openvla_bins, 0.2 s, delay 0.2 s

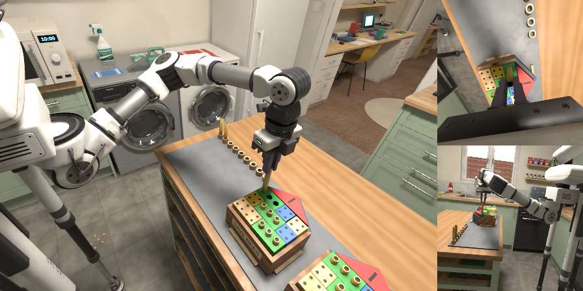R 134 56 581, -2 77 63, 84 -33 43, 14. Base. Camera 606, 4 -77 -63

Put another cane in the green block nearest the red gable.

127 147 143 128 128 128 17 128 128 128
